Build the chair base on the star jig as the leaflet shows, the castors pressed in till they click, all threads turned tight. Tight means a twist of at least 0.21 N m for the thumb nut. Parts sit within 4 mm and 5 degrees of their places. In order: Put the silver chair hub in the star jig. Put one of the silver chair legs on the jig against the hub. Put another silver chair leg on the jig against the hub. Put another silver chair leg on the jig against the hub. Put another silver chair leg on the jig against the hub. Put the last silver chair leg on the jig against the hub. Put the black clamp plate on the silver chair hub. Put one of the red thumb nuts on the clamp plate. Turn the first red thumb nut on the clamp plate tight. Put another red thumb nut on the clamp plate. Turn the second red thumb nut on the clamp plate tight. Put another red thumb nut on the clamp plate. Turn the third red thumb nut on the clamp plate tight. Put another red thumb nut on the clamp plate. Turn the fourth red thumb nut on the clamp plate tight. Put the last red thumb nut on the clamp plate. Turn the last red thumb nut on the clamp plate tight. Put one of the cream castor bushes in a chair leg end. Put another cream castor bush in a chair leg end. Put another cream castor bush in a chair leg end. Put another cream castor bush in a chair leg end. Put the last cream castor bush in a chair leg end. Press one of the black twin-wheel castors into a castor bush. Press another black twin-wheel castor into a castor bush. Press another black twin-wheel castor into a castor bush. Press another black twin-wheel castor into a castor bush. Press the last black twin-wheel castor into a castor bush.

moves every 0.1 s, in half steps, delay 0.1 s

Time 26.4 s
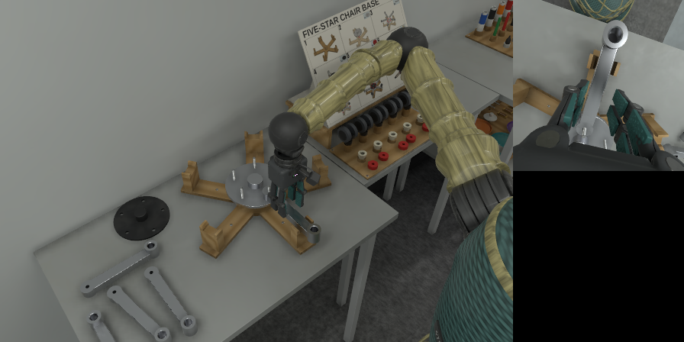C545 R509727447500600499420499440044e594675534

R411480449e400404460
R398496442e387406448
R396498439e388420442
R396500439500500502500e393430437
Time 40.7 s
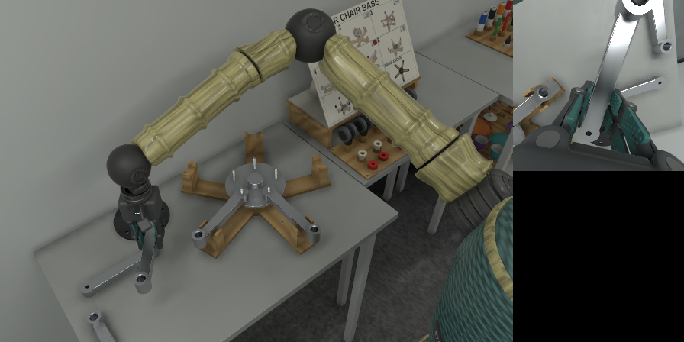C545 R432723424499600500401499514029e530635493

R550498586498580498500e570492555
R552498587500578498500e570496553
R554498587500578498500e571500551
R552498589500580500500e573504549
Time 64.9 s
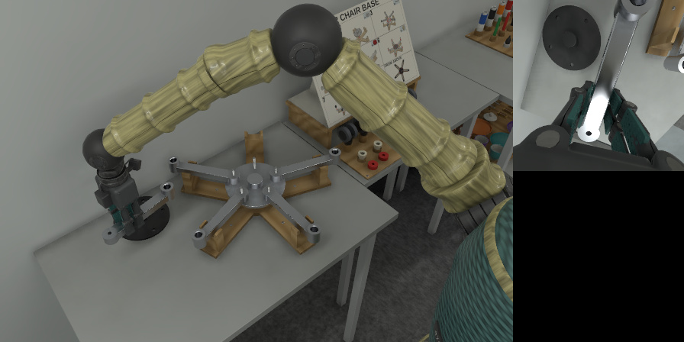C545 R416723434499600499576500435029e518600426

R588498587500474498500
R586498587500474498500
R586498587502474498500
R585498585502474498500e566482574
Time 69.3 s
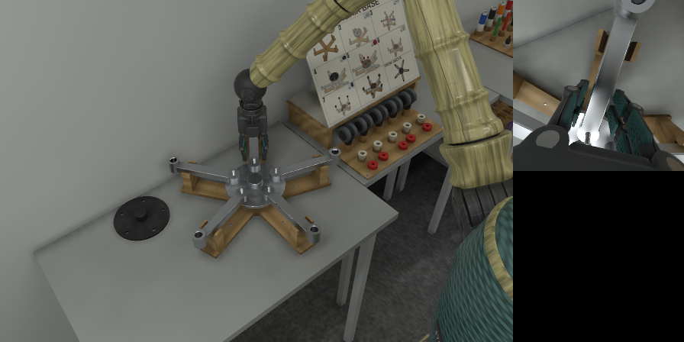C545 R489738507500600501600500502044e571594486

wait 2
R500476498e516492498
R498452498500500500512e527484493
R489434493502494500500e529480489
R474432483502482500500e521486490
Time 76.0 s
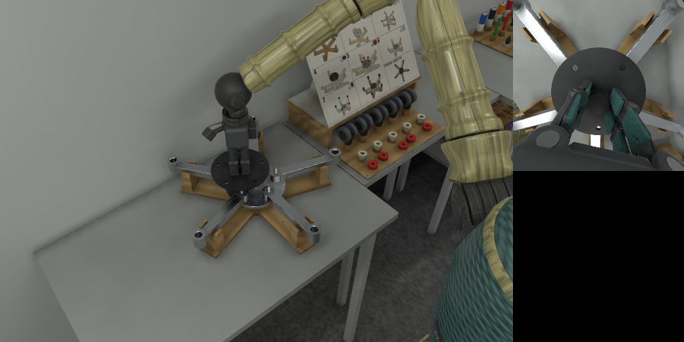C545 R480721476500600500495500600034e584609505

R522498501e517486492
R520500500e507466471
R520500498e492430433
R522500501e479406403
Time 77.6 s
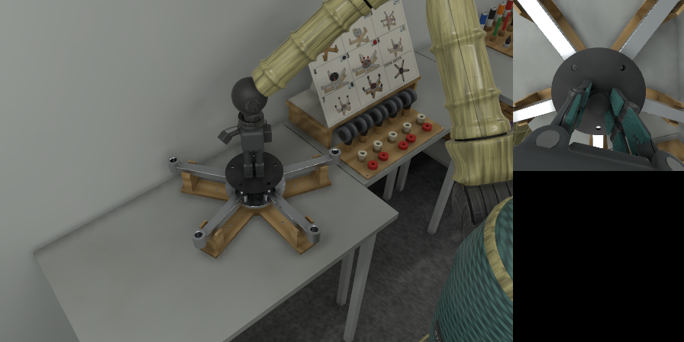C545 R489725477500600500496500600034e583593489

hold
R502498500500500502500
R502498498
R502500498
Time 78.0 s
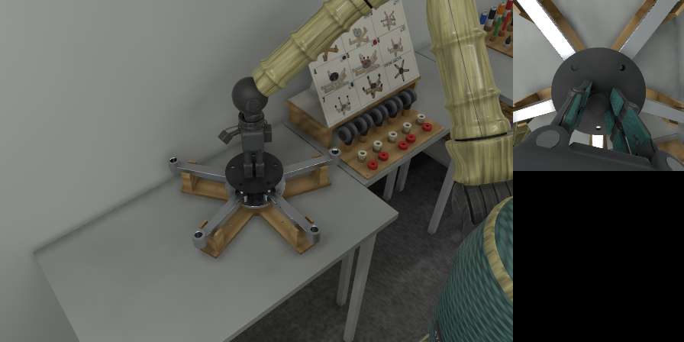C545 R489726478499600500496500600034e584593489

R500504498
R500510498
R500514500
R500510500
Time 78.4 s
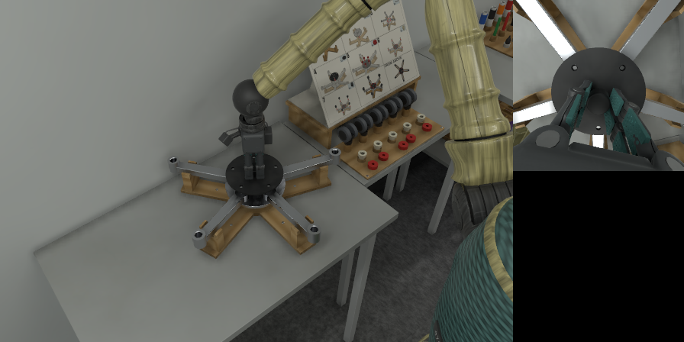C545 R489728477499600500496500600034e583593489

hold
hold
hold
hold
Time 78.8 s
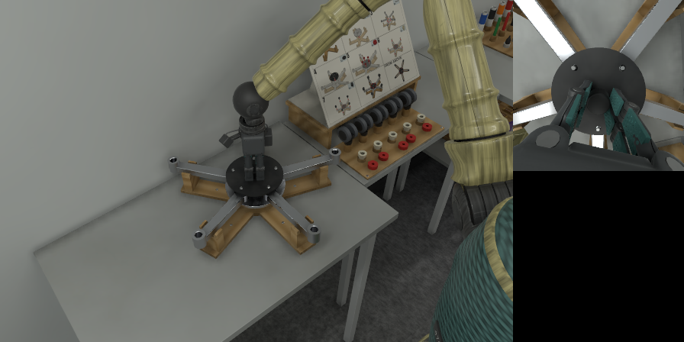C545 R489729478499600500496500600034e582594489

hold
R500496498
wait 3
R500510498
R500520498
R502516498
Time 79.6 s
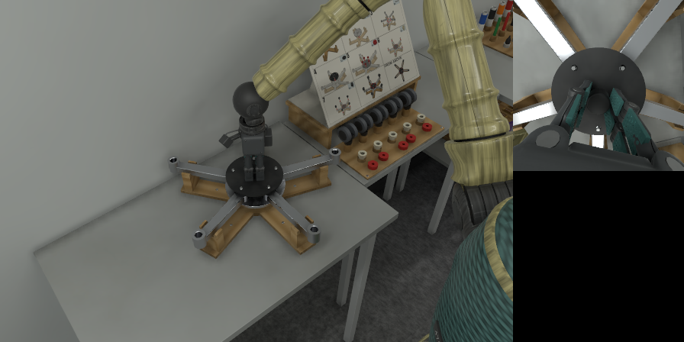C545 R489729477499600500496500600034e581594489

hold
hold
R502502498500500500516
hold
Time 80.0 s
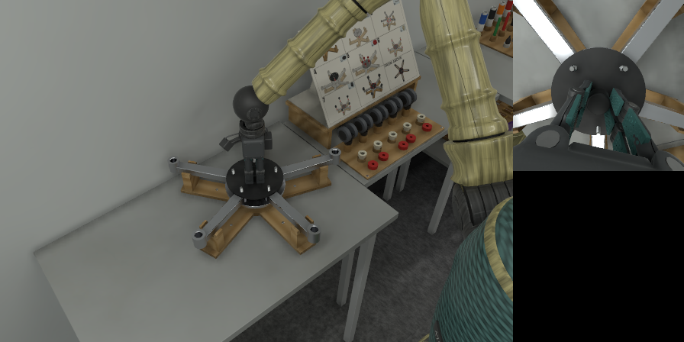C545 R489731477500600500496500600034e580594489

hold
hold
hold
hold
R500476500
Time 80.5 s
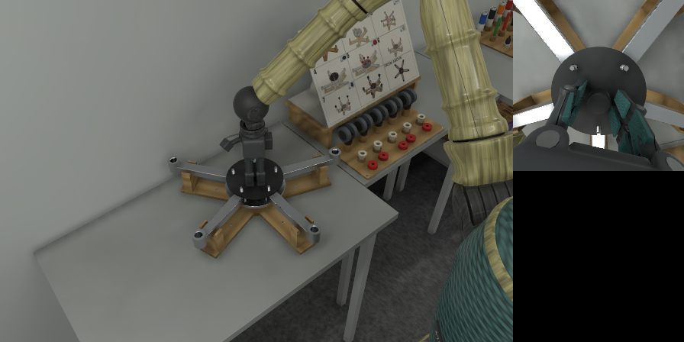C545 R490732477500600500496500600050e580594489

R500452500
R500444498
R500454496e514468467
R500476498e500470464
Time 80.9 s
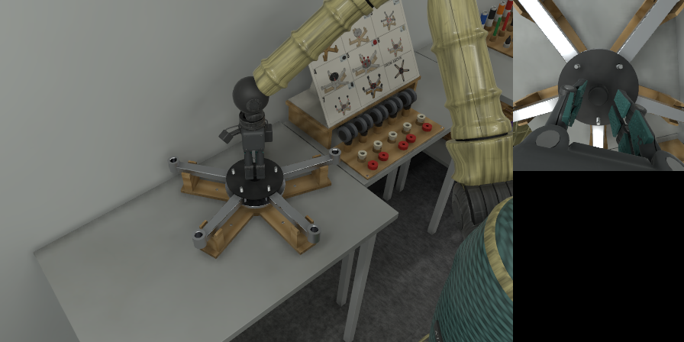C545 R490724477499600500496500600050e584592488

R498492498e498488484
Re500498498
hold
hold
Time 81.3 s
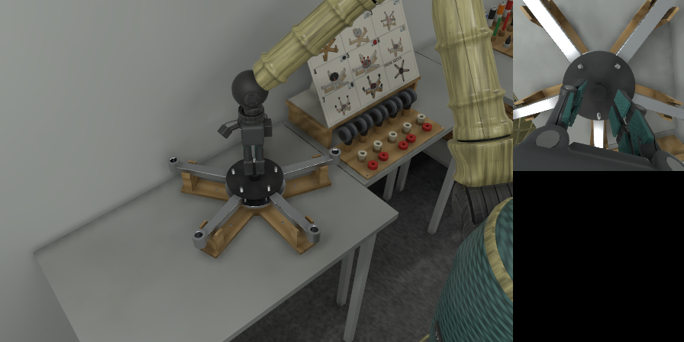C545 R489721477499600500496500600050e584588483

R500498498
B500500497
B500500488
B499500475
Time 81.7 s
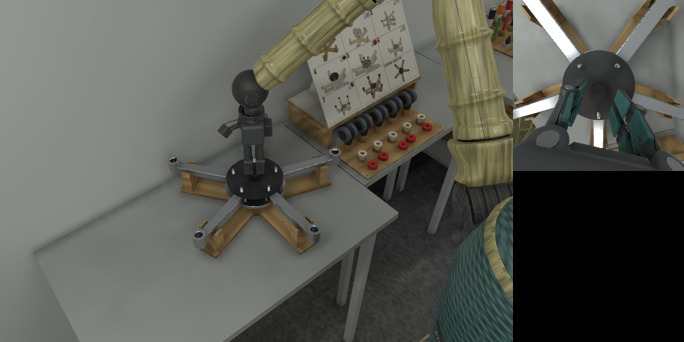C545 R490720478500600500496500600050e585588483

R504500500e495490487 B499500462
Re496490485 B499500450
R502498500 B498500440
B498500434
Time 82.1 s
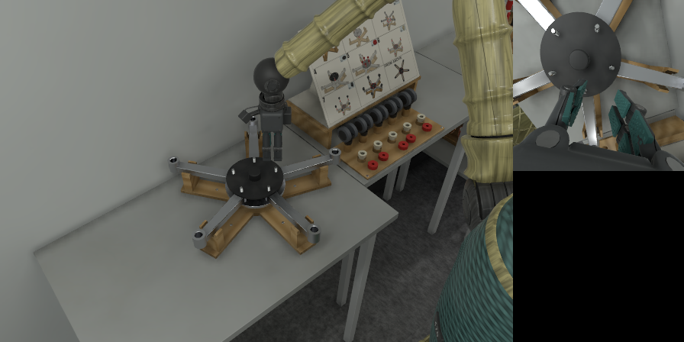C545 R509721495500600500509500600050e606587486

R504498502 B498500428
B498500425
B498500427
B498500430
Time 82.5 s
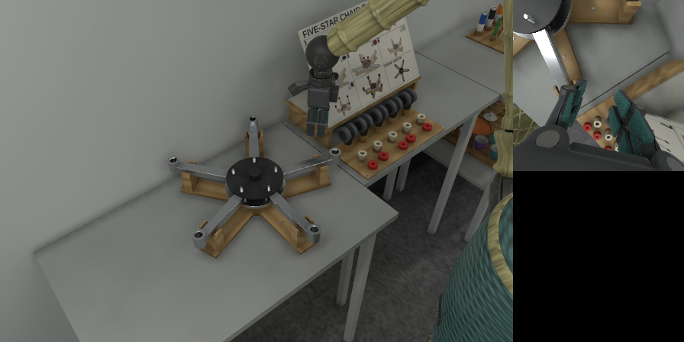C545 R544721517499600500531500595050e638587488

B498500436
B499500443
B499500454
R496500498 B499500466
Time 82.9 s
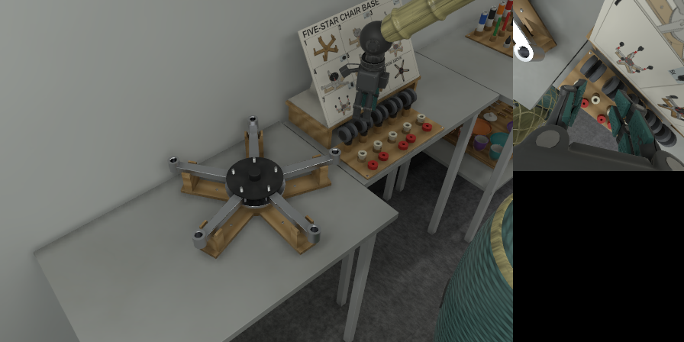C545 R578720530499600500548500588050e662587484

B499500478
R496498498
R494500499e511508509
R494500499
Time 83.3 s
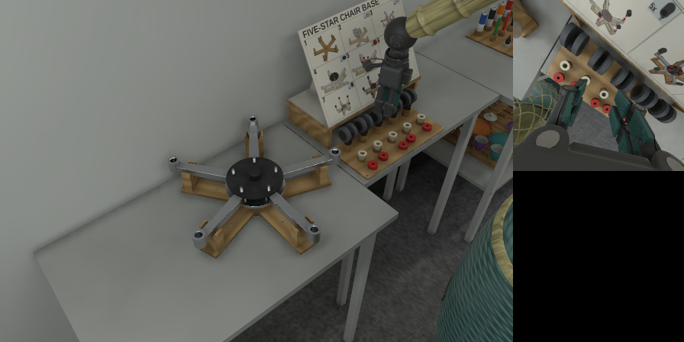C545 R587720532499600500553500585050e667587482

hold
hold
hold
hold
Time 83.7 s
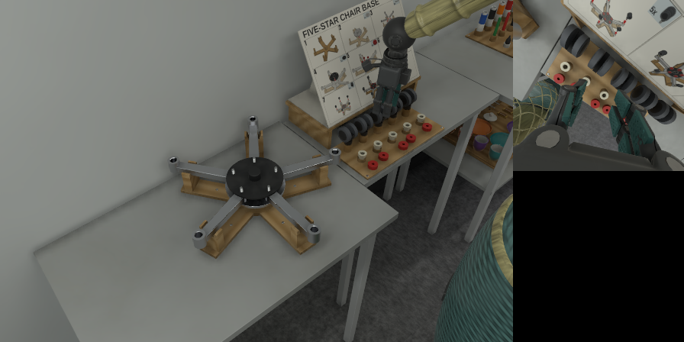C545 R587721532500600500552500585050e668588483

hold
R493500477500500500488
R482500451
R472500428500502500500
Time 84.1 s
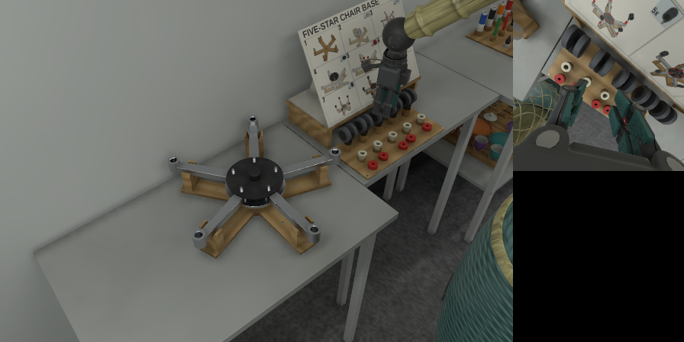C545 R586721530499600500552500585045e668587483

R468504414
R470520416500502500500e458480479
R472538426498502500500
R480554447498502500500
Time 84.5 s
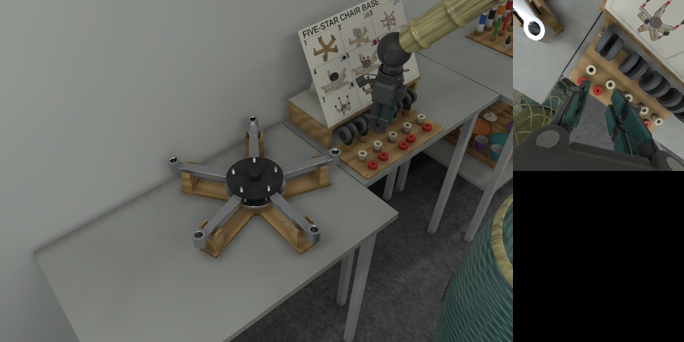C545 R580723513500600501554500584038e659582477

R488564468
R492564481
R497560492
R500548498
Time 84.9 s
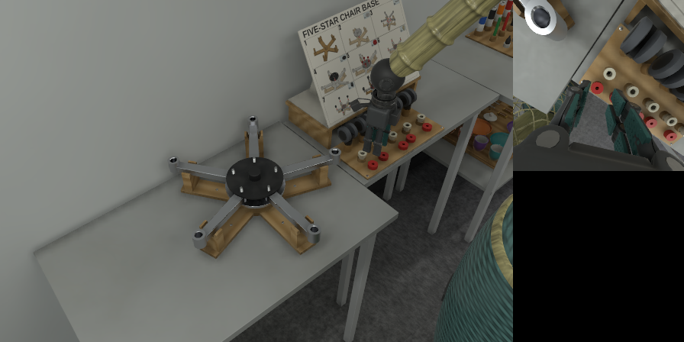C545 R576736505500600500554500584038e645582479

R500534500
R500518498e491510511
hold
hold
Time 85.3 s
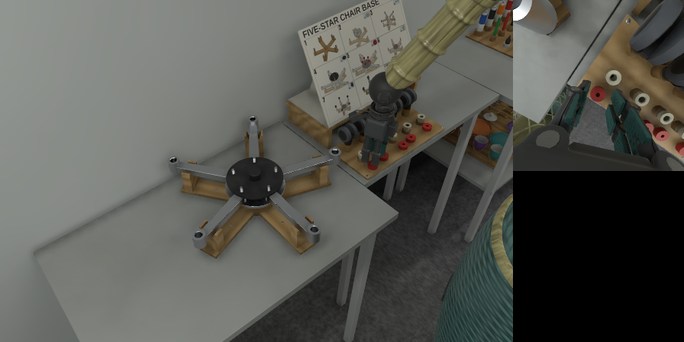C545 R576744504500600500554500584038e639585482

hold
hold
hold
R502500500
hold
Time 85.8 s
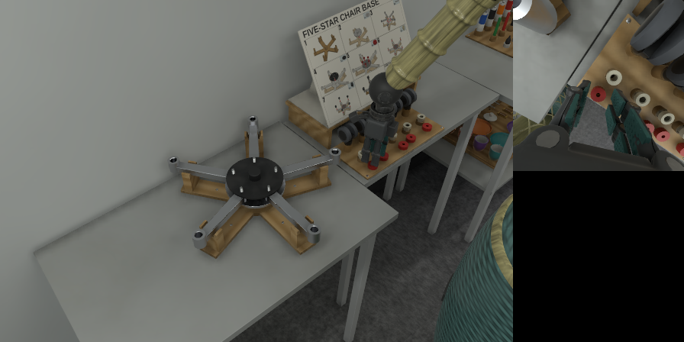C545 R576744504500600500554500584038e639585482

hold
hold
R502518498
R504538496
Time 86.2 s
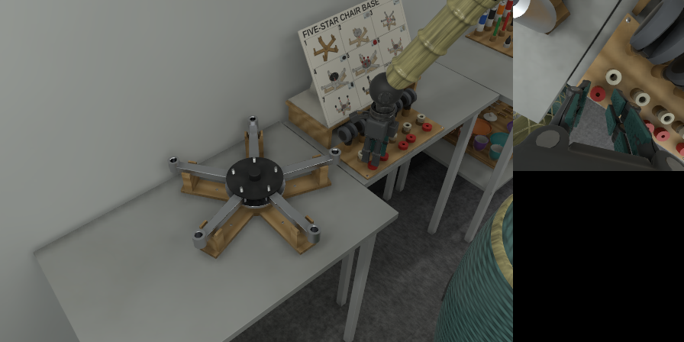C545 R577744505500600500554500584038e639585482

R502544498
R502536500
R502520498
R500506498
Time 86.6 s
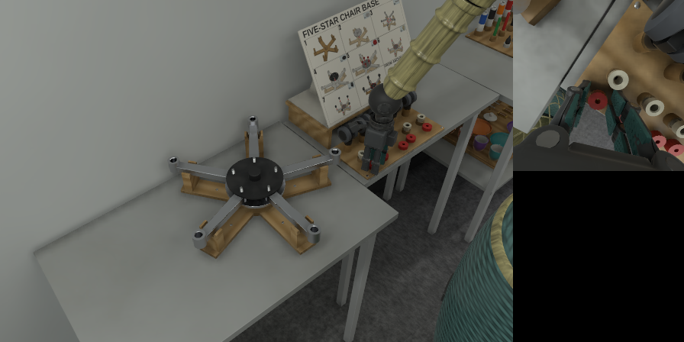C545 R578753504500600500554500584038e631588485

hold
R498498500500500500478
hold
hold
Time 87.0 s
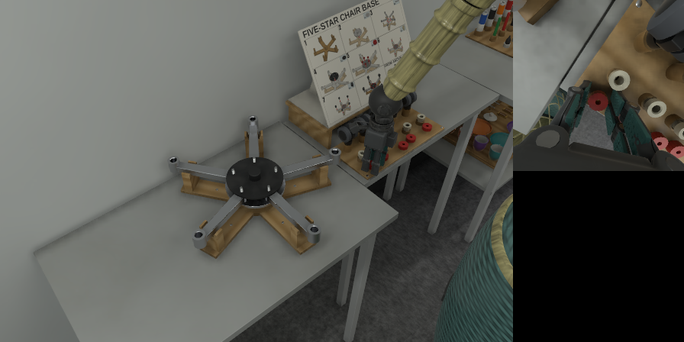C545 R577753504500600500554500584029e630589485

hold
hold
hold
R500476500
R500452500
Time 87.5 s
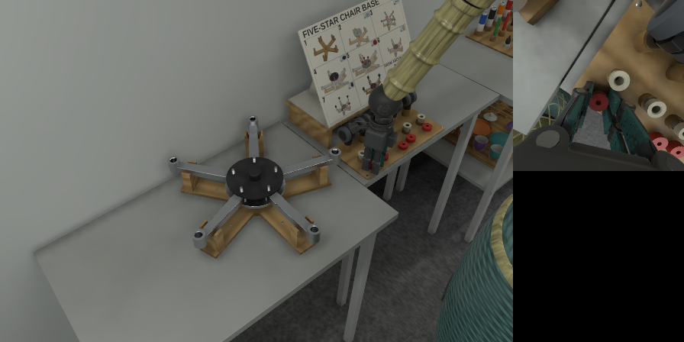C545 R577753504500600500554500584026e630589485

R498426496500498500500e569474476
R493410493500490500500e582474473
R477408487500464500500e580486485
R458420479500440498500e566504504
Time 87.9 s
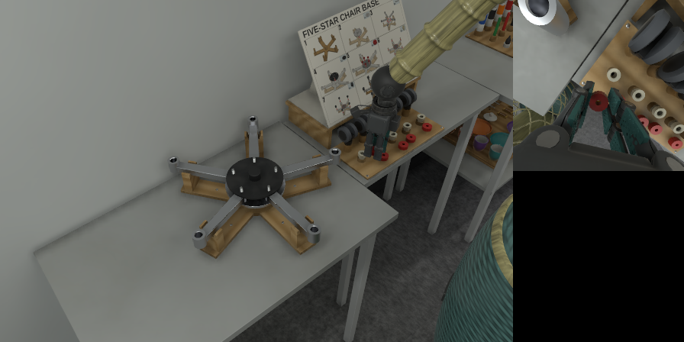C545 R576736503500600500549500587026e644583480

R449446474500426498500
R445472471500420500500
R443488473500420500500
R445496471498420500500e494542554
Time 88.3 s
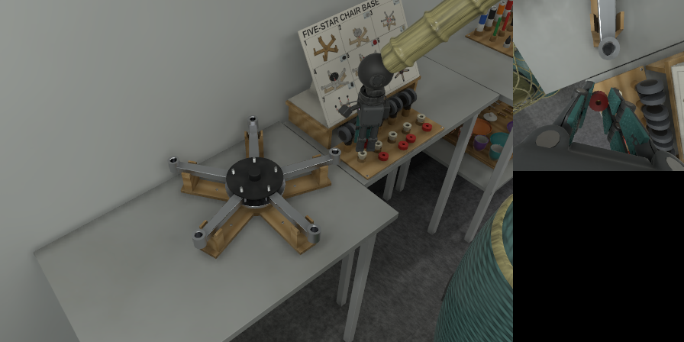C545 R565726498500600500494500600026e653586483

R445498469498420500500e492544553
R445500471500420502500e482542548
R445500471500420502500
R445500471500420502500
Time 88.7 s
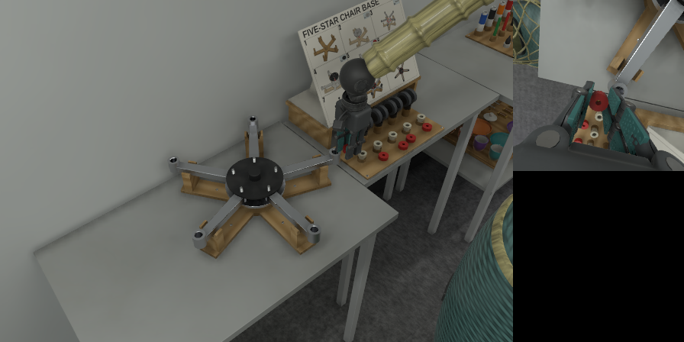C545 R553725492501600500438500578026e650594494

R447500472500420500500
R447500472500422500500e466538534
R445500469498422502500
R445500471498420502500
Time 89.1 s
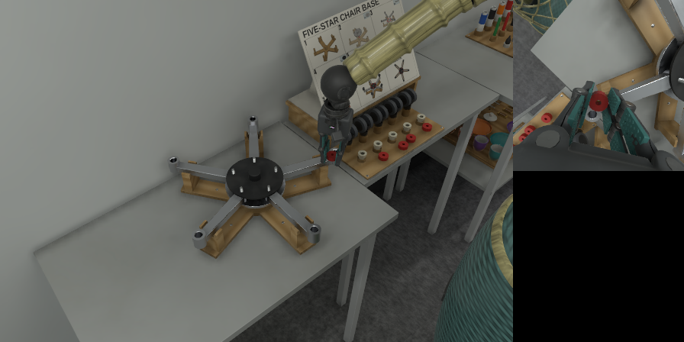C545 R541725485501600500404501528026e642602501

R447500472500420502500
R447500472500420500500
R445500471500420500500e453532521
R447500472500422502500e455534519
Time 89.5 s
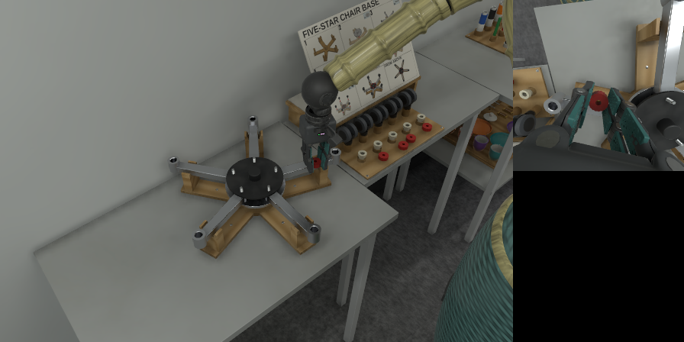C545 R529725479501600500405501467026e632608506

R447500472500422502500e454532515
R447500472500420500500e452530512
R445500469500420500500e449530508
R445500471500420502500e451530506
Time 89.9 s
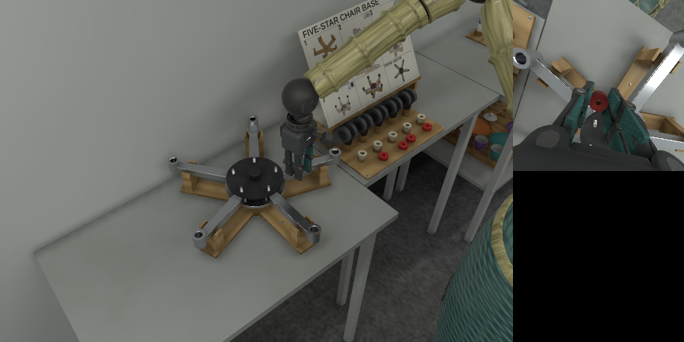C545 R517725473501600500441501419026e621615509

R449500472500422502500e453530507
R451500474500426500500e453528505
R458500479500440500500
R470500484500454500500
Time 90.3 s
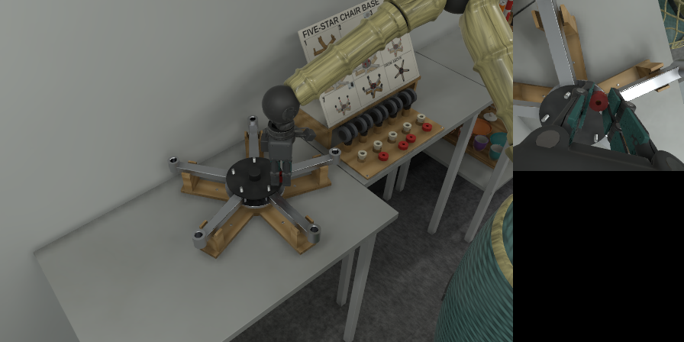C545 R506725467501600500494500400026e610622510

R485500490500476502500
R495500495500492502500
hold
hold
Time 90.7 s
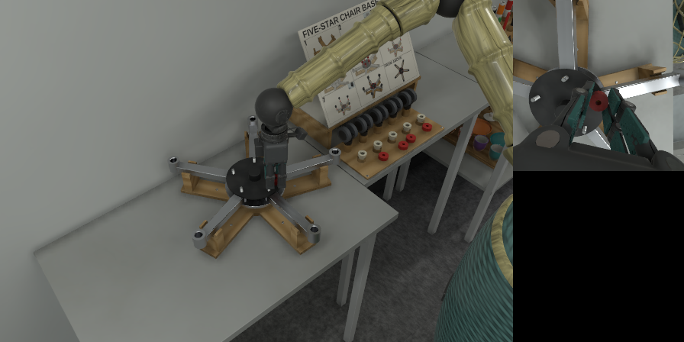C545 R503725466500600500510500401026e606624510

R484500498
R470504494
R476508495
R492512497
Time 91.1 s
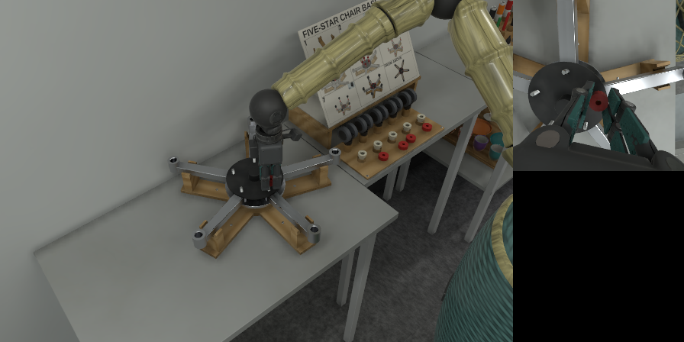C545 R499726465500600500510500401026e603624509

R502518500
R502524500500500500500
R498518500
hold
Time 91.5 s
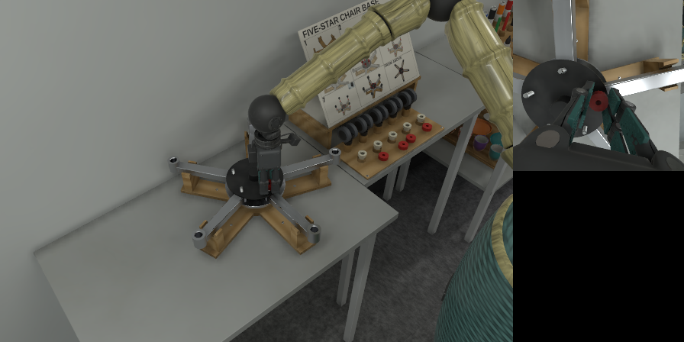C545 R499730465500600500510500401027e601625509

R500504500
hold
R500504500500506500500
R500504500500534500500e496496496
R500504500500566500500
